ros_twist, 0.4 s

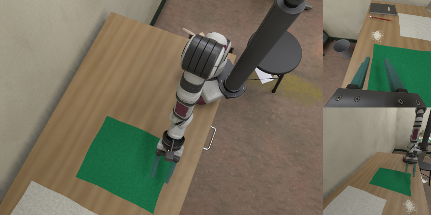R 298 280 86, 50 54 -68, 73 -68 0, 42. Camera 296 300 927, -11 -28 -95, -92 38 -1

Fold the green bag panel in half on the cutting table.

twist: {linear: {x: -0.025, y: 0.006, z: -0.010}, angular: {x: -0.03, y: 0.02, z: -0.02}}
gripper: {position: 0.042}
